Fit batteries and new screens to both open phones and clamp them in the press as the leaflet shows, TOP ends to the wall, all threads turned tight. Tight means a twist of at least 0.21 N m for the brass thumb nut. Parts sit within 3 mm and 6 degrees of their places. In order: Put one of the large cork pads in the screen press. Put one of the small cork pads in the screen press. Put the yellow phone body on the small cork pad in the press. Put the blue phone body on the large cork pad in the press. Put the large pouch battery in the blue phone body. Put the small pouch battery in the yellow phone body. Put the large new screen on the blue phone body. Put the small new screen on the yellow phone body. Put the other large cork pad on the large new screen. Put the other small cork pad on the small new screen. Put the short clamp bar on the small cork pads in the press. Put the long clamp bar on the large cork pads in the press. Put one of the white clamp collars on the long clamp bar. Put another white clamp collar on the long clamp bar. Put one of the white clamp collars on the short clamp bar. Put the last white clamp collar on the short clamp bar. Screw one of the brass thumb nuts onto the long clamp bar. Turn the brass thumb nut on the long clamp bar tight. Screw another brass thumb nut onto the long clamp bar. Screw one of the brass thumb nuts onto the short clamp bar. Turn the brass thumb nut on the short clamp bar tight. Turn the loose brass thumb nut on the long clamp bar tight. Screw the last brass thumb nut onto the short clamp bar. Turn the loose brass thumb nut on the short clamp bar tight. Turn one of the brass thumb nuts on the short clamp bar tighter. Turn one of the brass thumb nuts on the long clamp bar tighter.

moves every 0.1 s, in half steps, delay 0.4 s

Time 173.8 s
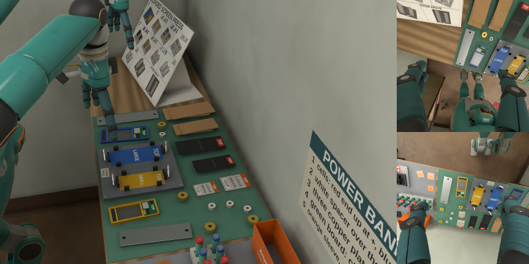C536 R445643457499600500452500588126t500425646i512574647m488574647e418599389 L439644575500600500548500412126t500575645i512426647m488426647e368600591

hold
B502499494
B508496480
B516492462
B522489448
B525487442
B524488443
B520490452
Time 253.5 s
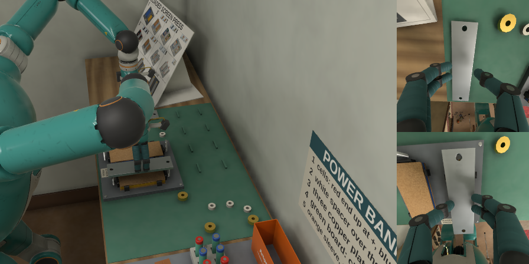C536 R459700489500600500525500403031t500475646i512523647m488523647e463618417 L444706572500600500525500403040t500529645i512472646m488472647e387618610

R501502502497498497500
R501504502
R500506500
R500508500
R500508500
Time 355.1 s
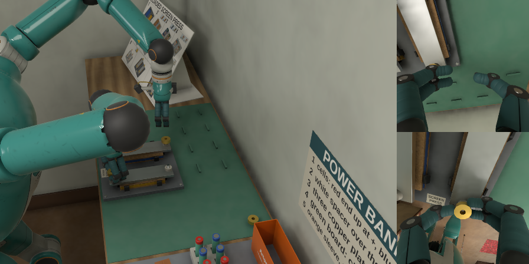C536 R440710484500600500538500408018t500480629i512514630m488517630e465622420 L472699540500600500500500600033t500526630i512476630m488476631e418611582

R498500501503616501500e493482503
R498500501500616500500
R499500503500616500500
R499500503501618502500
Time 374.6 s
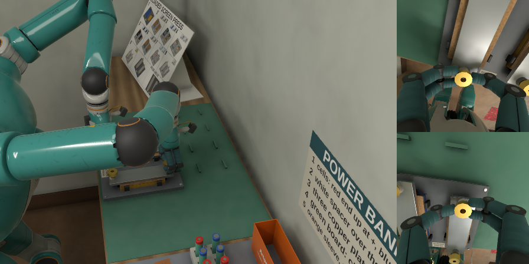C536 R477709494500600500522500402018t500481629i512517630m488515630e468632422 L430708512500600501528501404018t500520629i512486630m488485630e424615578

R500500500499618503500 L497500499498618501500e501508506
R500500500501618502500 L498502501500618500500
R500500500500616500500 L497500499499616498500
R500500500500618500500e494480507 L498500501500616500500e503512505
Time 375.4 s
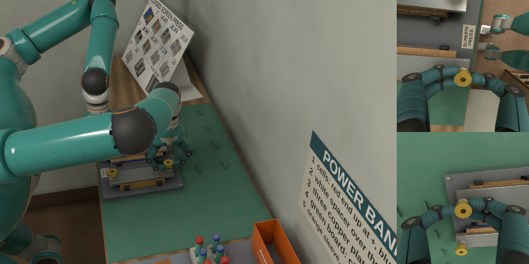C536 R478709494500600500400500500018t500481629i512517630m488516630e466626424 L430708512500600500400500494018t500520630i512485630m488484631e425621581

R499500503500586500500t500501500i500499500m500499500 L498500501500588500500t500499500i500501500m500502500
R499498503500554500500t500499500i500501500m500501500 L498500501500554500500t500501500i500499500m500499500
R499500503500510500500t500498500i500502500m500503500 L500502500500508500500t500502500i500498500m500498500
R498500501500468500500t500497500i500504500m500504500 L498502501500468500500t500503500i500497500m500497500
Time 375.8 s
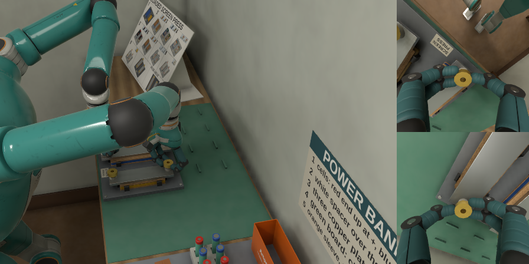C536 R478709494500600500438500578018t500481629i512517630m488516630e465622425 L430708512500600500433500574018t500520629i512485630m488484630e425623582

R500500500500426500500e503508497 L500500500500430500500t500504500i500496500m500496500
R502500499500396500500t500499499 L500500500500402500500t500502500
R500500500499386498500 L500500500502392499500e498484496
R500502500499384498500 L500500500500390500500t500499500i500498500
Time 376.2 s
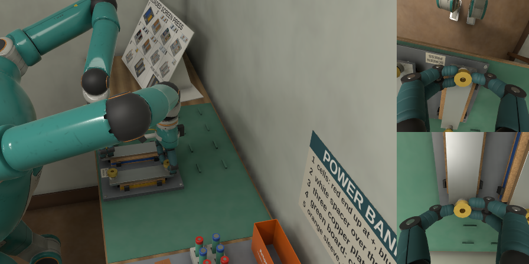C536 R478709494500600500460500592022t500478630i512518630m488517630e465622426 L430708512500600500454500589021t500522630i512484631m488483631e425624582

R500500500500382500500t500501500m500502500 L500500500500388500500i500498500m500499500e497488495
R501500497500382500500 L501500502501388502500
R501500497499382498500 L502498499501388502500t500499500e498488492
R500502500499382498500e502510495 L500500500500388500500
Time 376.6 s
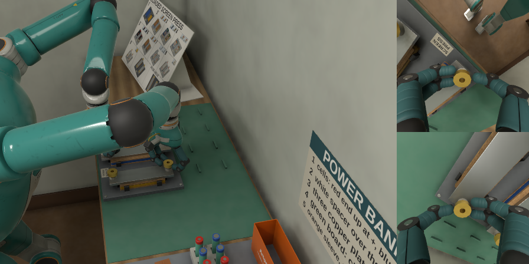C536 R478709495500600500408500538027t500477629i512521631m488520630e466625424 L430708512500600500407500536027t500524630i512480631m488479631e425622581

R500500500500382500500 L500500500502388499500
R500500500500382500500 L500500500501388502500
R500500500502384499500 L500500500501388502500e498486490
R500500500499382498500i500501500e502508499 L500500500502388499500
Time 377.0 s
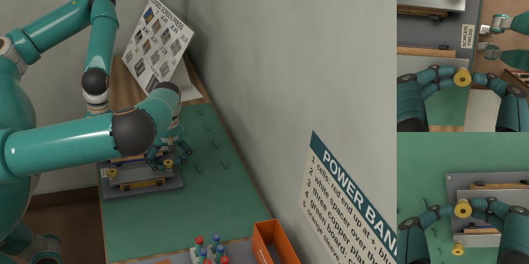C536 R478709494500600500413500451027t500477629i512521631m488521630e467629423 L430708512500600500411500453027t500523630i512479631m488479631e424619580

R500500500499382498500 L500500500502390499500
R500500500500382500500 L500500500500390500500
R502500499500382500500e502508495 L500500500500388500500e497484493
R502500499500384500500 L500500500501390502500
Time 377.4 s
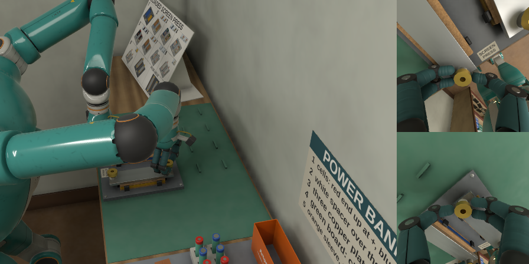C536 R478709494500600500483500401027t500477629i512521631m488521630e468632422 L430708512500600500477500403027t500523630i512479631m488479631e424616578

R500500500502384499500 L500500500501390502500
R499502498500384500500 L500500500502388499500e499486487
R499500498500382500500 L500500500502388499500e496478486
R500498500502382499500 L500500500500388500500
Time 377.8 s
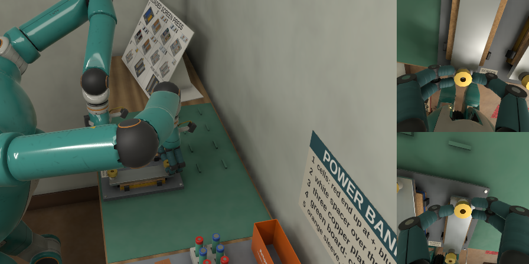C536 R478709494500600500567500426027t500477629i512522631m488521630e468634422 L430708512500600500558500419027t500523630i512479631m488479631e423613577

R500502500499382498500e502506499 L500500500501388502500e497482488
R500500500499380498500t500504500i500496500m500496500 L500500500501388502500
R500500500500382500500t500505500i500495500m500495500 L500500500500390500500
R500502500500392500500t500502500i500495500 L500500500500390500500t500495500i500504500m500505500e494482487
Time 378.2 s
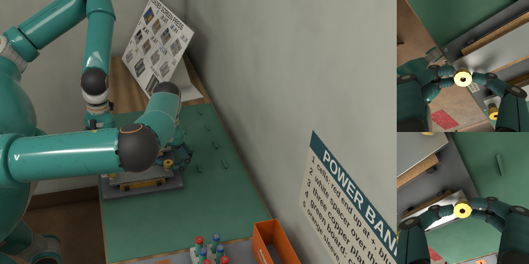C536 R477709494500600500600500505027t500477629i512522631m488521630e469637421 L430708512500600500599500489027t500523630i512479631m488479631e423610575

R503500501500432500500t500499500i500495500m500495500 L500500500500388500500i500505500
R500500500500476500500i500500499m500495500 L500500500501396502500t500500499i500505500m500505500
Ri500500499m500495500 L499500498501436502500t500501499i500505500
Rt500501499i500498499m500500499 L500500500502478499500i500505500m500500499
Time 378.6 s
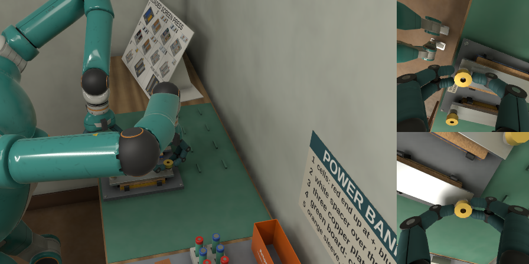C536 R477709494500600500558500581022t500480630i512519631m488518630e469639420 L430708512500600500574500568027t500523630i512479631m488479631e422606572

Rt500504498i500496499m500499499 Lt500498499i500500499m500501499
Rt500505498i500495499m500498498 Lt500496498i500501498m500503498
R500500500500508500500t500505498i500495498m500496498 Lt500497499m500503499
R500500500500550500500e499490503 Li500502499
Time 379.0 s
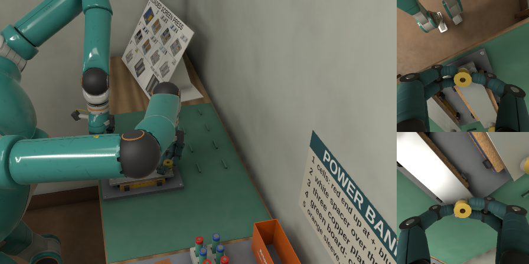C536 R478709495500600500540500591021t500478630i512518630m488515631e469639420 L430708512500600500522500598021t500522630i512484631m488483631e421604570

R500500500500594500500t500502499i500497499m500497499 Lt500498499i500503499m500503499
R500498500500614500500 Lt500497499m500504499
R500498500501618502500t500503499 Li500503499
R500500500501618502500i500496498e497486499
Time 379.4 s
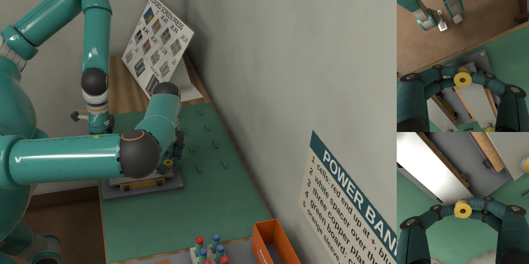C536 R478709494500600500548500588019t500480629i512517630m488515630e469638421 L430708512500600500522500598019t500520629i512484630m488483630e421604570

R500500500500618500500t500504498m500496498 Li500503499
R500500500500618500500t500505498
R501500502500618500500t500506498i500495499m500495498
R501500502500618500500e498488505
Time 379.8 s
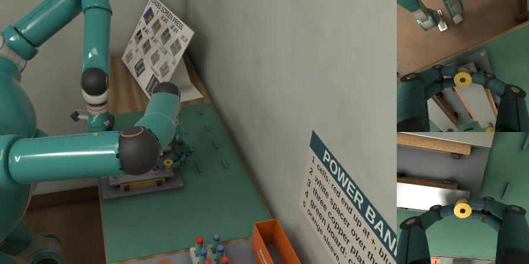C536 R478709494499600500598501522019t500480629i512517631m488515630e468636421 L430708512500600500522500598019t500520629i512484630m488484630e421604570

R501500502500618500500
R501500502501618502500
R501500502501616502500e497486503
R503500501500618500500
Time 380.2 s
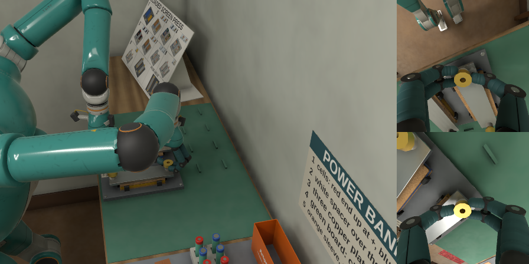C536 R477709494500600500578500437018t500480629i512516631m488514630e468634421 L430708512500600500522499598019t500520629i512485630m488484631e421604570

R501500502498618501500
R503500501501620502500
R503500501501618502500e496482506
R500500500500616500500
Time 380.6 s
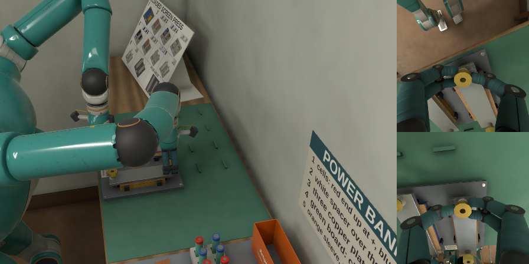C536 R477709494500600500500500400018t500480630i512516631m488514630e468631422 L430708512500600500522499598019t500520629i512485630m488484631e421604570

R500500500500618500500
R502500499501618502500
R500500500499618503500
R500500500498618501500e493478510
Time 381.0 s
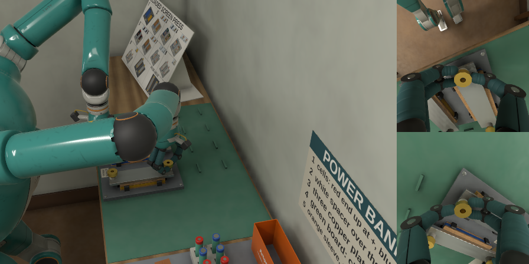C536 R477709494500600500422500438018t500480630i512516631m488514631e467628423 L430708512500600500522499598019t500520629i512485630m488484631e421604570

R500500500500618500500
R500500500500618500500
R500500500501612502500t500504498i500496498m500496498
R498500501501586502500t500501499i500499499m500499499
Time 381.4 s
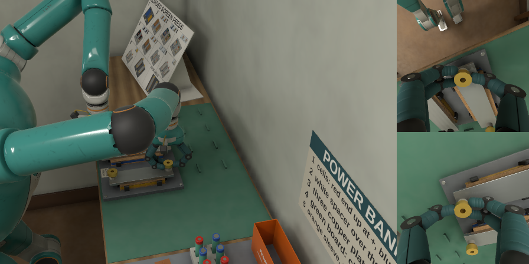C536 R478709494500600500403500523018t500480630i512516631m488514631e466625425 L430708512500600500522500598019t500520629i512485630m488484631e421604570

R498500501500554500500t500499500i500501500m500501500
R500500500500510500500t500498500i500502500m500502500
R500500500500468500500t500497500i500504500m500504500
R500500500500428500500t500497500i500504500m500504500e503508497
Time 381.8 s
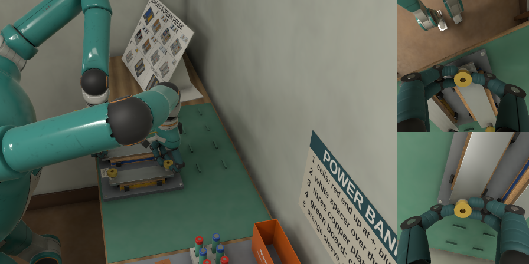C536 R478709494500600500453500588018t500480630i512516631m488514631e465622426 L430708512500600500522500598019t500520629i512485630m488484631e421604570

R500500500500396500500t500497500
R500500500499384498500t500500499i500502500m500504500
R502502499501382497500t500501500
R502500499500382500500m500502500e504514494
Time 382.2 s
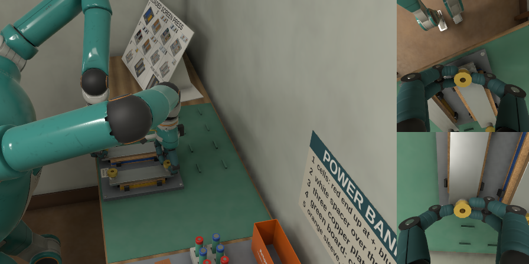C536 R477709494500600500449500586024t500477630i512519631m488517631e465623426 L430708512500600500522500598019t500520629i512485630m488484631e421604570

R500500500500382500500t500501500i500500499
R498500501500382500500
R500500500499384498500
R502500499499382498500e503512497
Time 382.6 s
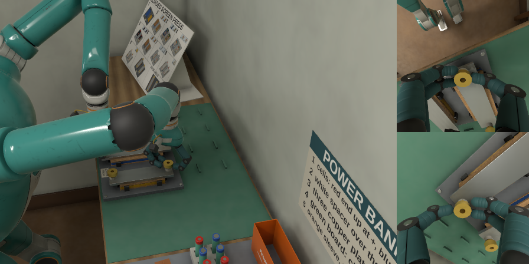C536 R478709494500600500401500517028t500476629i512522631m488521631e466627424 L430708512500600500522500598019t500520629i512485630m488484631e421604570

R500500500500382500500
R500502500500382500500e503512497
R500502500502382499500
R500498500502382499500
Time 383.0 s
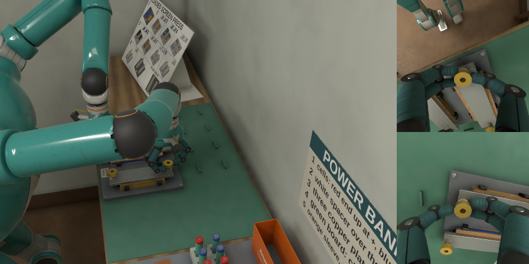C536 R478709494500600500426500433027t500477629i512521630m488521631e467630423 L430708512500600500522500598019t500520629i512485630m488484631e421604570

R500498500500382500500e501506497
R500500500499384498500
R500500500499382498500 Lt500496499i500502500m500504498
R500502500500384500500
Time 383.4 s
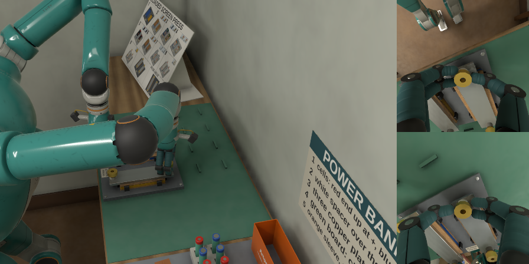C536 R477709494500600500506500400027t500477629i512521630m488521631e468633422 L430708512500600500522500598019t500520629i512485630m488484631e421604570

R502502499500384500500e501506497
R500500500500382500500
R500500500500382500500
R500500500500384500500
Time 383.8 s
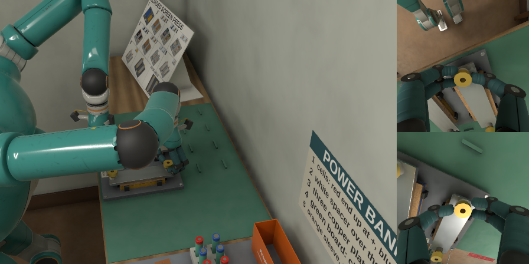C536 R477709494500600500582500443027t500477629i512521630m488521631e468635421 L430708512500600500522500598018t500520629i512484631m488484630e421604570

R500500500500382500500t500504500i500496500m500496500e501506497 L500500500
R500500500502382499500t500505500i500495500m500495500
R500500500502390499500m500495500
R502500499499432498500t500499500i500495500m500495500
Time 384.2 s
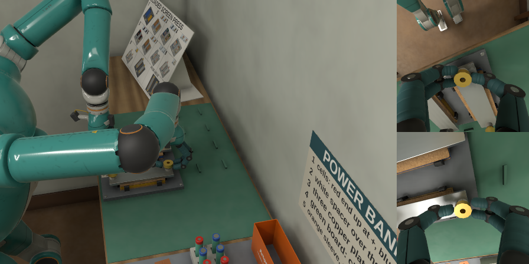C536 R478709494500600500596500528027t500477629i512521630m488521631e469638421 L430708512500600500522500598018t500520630i512484631m488484631e421604570

Ri500500499m500495500
Rt500500499i500499499m500500499
Rt500503498i500498499m500500499
Rt500505498i500497499m500499499
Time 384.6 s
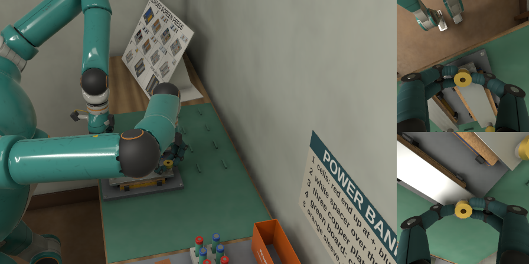C536 R477709494500600500545500589021t500480630i512518631m488517631e469639420 L430708512500600500522500598018t500520630i512484631m488484631e421604570

R500500500m500498499
R500500500501526502500i500496499m500497499
R500500500501574502500e498490501
R500500500500606500500
R500500500500616500500
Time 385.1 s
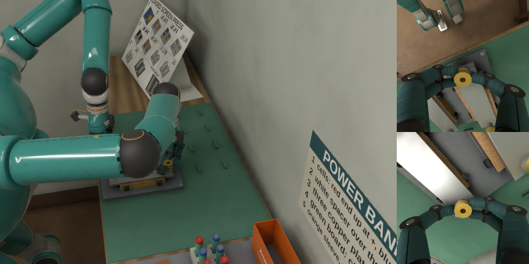C536 R478709494500600500541500591020t500480629i512518630m488516630e469639421 L430708512500600500522500598018t500520630i512484631m488484631e421604570

R500500500500618500500t500504499m500497499
R501500502500618500500t500504498i500496498e498488501
R501500502500618500500t500505498i500495498m500496499
R501500502501618502500
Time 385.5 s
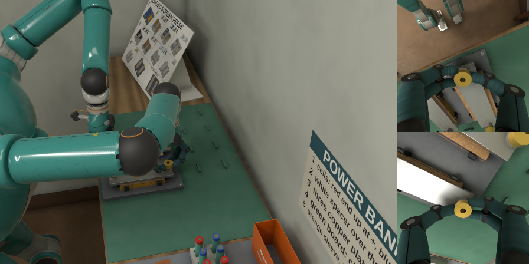C536 R477709494500600500585500553019t500480629i512517631m488515630e469637421 L430708512500600500522500598018t500520630i512484631m488484631e421604570

R501500502501618502500e498488505
R501500502500618500500
R501500502500618500500
R501500502500618500500
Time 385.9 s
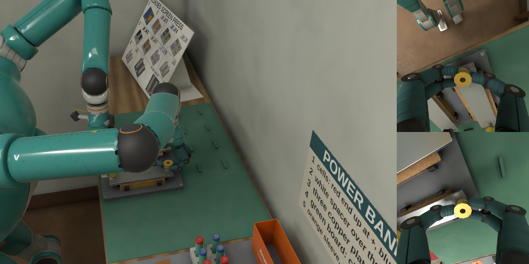C536 R477709494500600500594500467019t500480629i512517630m488515630e468636421 L430708512500600500522500598018t500520630i512484631m488484631e421604570

R503500501501618502500e497484503
R503500501501618502500 Le497496499
R503500501500618500500
R503500501498618501500 Lt500497498
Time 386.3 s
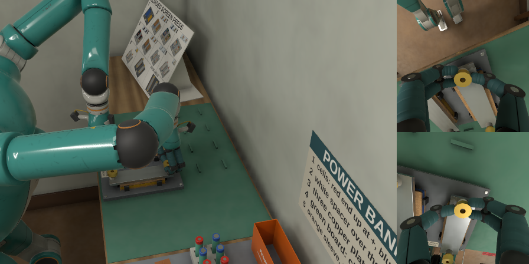C536 R477709494500600500533500405018t500480629i512517630m488515631e468633422 L430708512500600500522500598018t500520630i512484631m488484631e421604570

R502500499499618503500
R500500500500618500500
R500500500500618500500e496482506
R500500500500618500500
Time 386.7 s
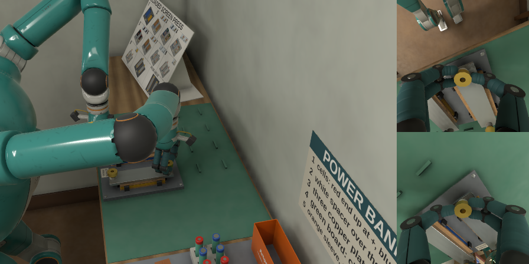C536 R477710494500600500446500416018t500480629i512517630m488515631e467630423 L430708512500600501522499598018t500520630i512484631m488484631e421603570

R500500500501618502500
R500500500501618502500
R500500500500616500500e494482511
R500500500498618501500
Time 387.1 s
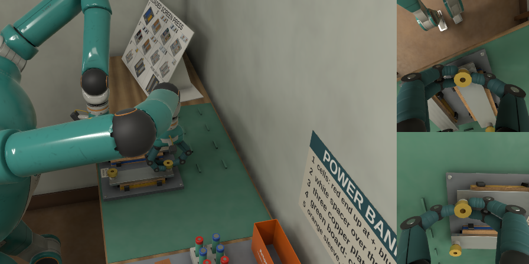C536 R477709494500600500401500489018t500480629i512517631m488515631e466627424 L430708512500600500522500598019t500520629i512484631m488484631e421603569

R498500501501602502500t500502499i500498499m500498499
R498500501501572502500t500501500i500500501m500500501
R498500501500530500500t500499500i500502500m500502500
R498500501500488500500t500497500i500503500m500503500
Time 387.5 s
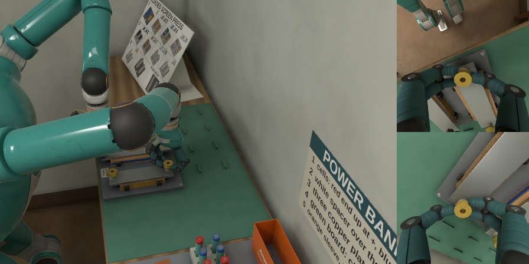C536 R478710494500600500430500571018t500480629i512517630m488515631e465623426 L430709512500600500522500598018t500520629i512484631m488484630e421604570

R500500500500448500500t500496500i500504500m500504500
R500500500500414500500i500503500m500503500e503508497
R500500500499394498500t500499500m500504500
R502500499499388498500t500501500
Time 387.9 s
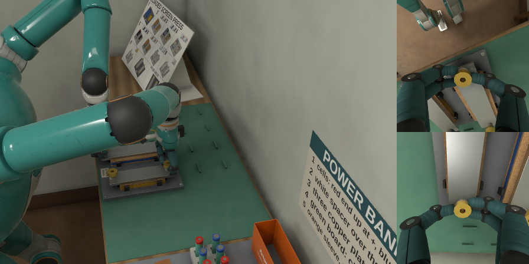C536 R478710494500600500464500593021t500479630i512518631m488516631e465622426 L430708512500600500522500598018t500520629i512484631m488484630e421604570

R502502499500388500500
R500502500500390500500
R500500500502390499500t500501500e504508494
R500500500502388499500
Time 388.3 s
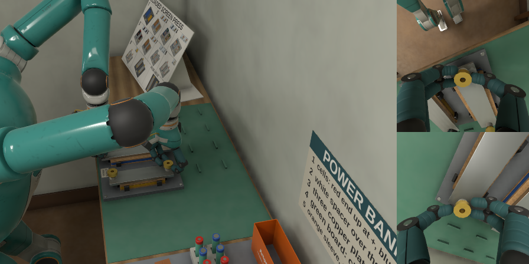C536 R477710494500600500414500550028t500476630i512521631m488520631e466625425 L430708512500600500522500598018t500520629i512484631m488484630e421604570

R500500500499388498500
R500502500499388498500
R500498500500388500500
R500500500500388500500e502510495
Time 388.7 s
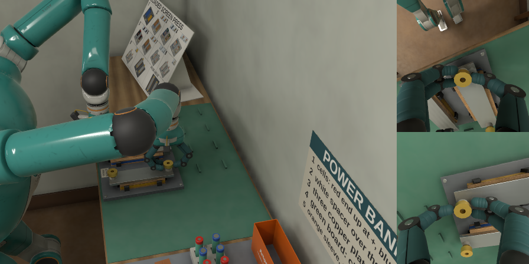C536 R478709494500600500405500469027t500477630i512521631m488521631e467628423 L430708512500600500522500598019t500520629i512484631m488484630e421603569

R502500499500388500500
R500500500500388500500
R500500500502388499500e502508499
R500500500501388497500
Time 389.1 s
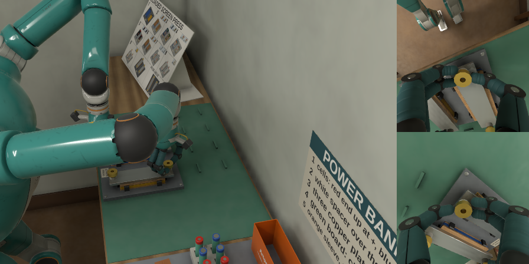C536 R477710494499600500462500408027t500477630i512521631m488521631e468632422 L430708512500600500522500598018t500520629i512484631m488484630e421603569

R500500500499390498500
R500500500500388500500
R500500500500388500500e501506497
R501500497500388500500
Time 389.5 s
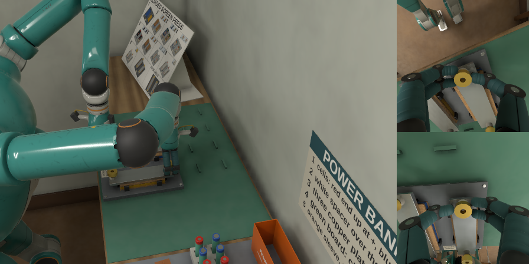C536 R478710495500600500544500410027t500477630i512521631m488521631e468634422 L430708512500600500522500598018t500520629i512484631m488484630e421603569

R500500500500388500500
R500500500500388500500
R500500500500388500500e501508497
R500500500500388500500
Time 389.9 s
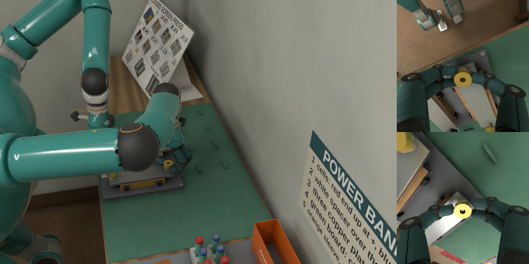C536 R478710494500600500597500474027t500477630i512521631m488521631e468636421 L430708512500600500522500598018t500520629i512484631m488484630e421603569

R500502500502388499500t500505500i500495500m500494500
R500502500502388499500e500504496
R502500499499414498500t500500499i500495500
R500498500499458498500t500498499i500499499m500494499
